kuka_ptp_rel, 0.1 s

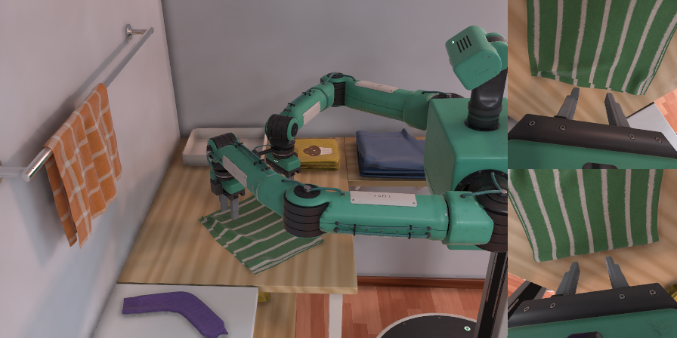R joints 87 42 -84 109 89 -94 27, 548 -169 892, 0 0 -100, 64 -77 0, 46. L joints 93 3 -93 59 93 -89 -84, 699 -46 895, 0 0 -100, -64 77 0, 45. Torso joints 531. Base. Camera 458 1233 1807, 11 -85 -51, -99 -9 -6

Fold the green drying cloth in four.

R: PTP_REL {A1 -1.03, A2 -0.07, A3 -1.44, A4 -0.21, A5 -1.43, A6 1.78, A7 -0.08}
L: PTP_REL {A1 -1.31, A2 0.01, A3 -0.60, A4 0.21, A5 -0.82, A6 1.27, A7 0.24}
L: GRIP(48.3)
SET_torso({t1 3.6})
